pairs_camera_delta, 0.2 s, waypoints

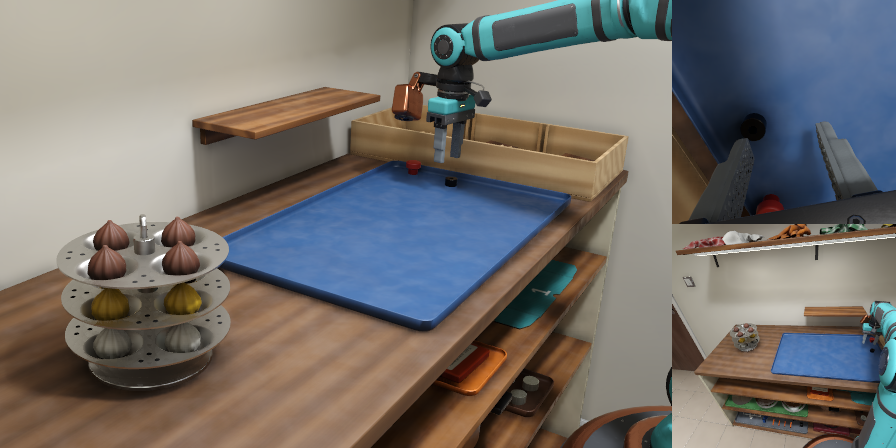R 234 -146 1566, -4 94 35, -66 24 -71, 50. Camera 492, 3 -93 -35

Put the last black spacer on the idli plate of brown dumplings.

position x=+18 y=+7 z=+32 rotation rx=+0.1 ry=-1.4 rz=-0.7
